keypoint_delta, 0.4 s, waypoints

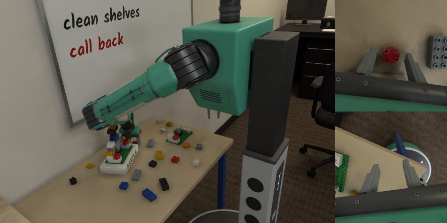R 229 709 1380, 0 100 -1, 100 0 -2, 44. L -244 792 1277, 9 94 32, 96 0 -27, 54. Base. Camera 817, -3 43 90, 100 6 0

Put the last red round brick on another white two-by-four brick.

R500500500 L500502500462500511539500489 B500500500
